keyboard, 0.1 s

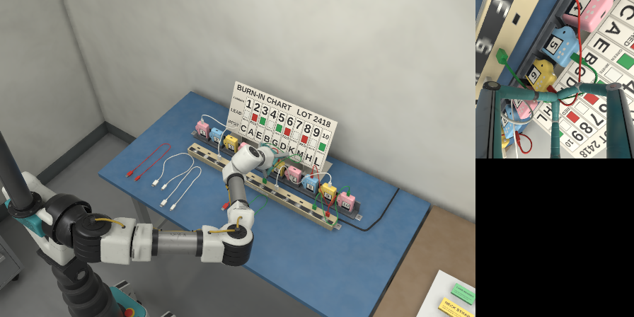R 109 1418 1234, 44 67 59, 31 -73 60, 0, tips 0 -1 164, 7 6 167, -6 5 167. Base. Camera 2300, -3 75 66, 100 4 0

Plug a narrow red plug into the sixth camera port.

-
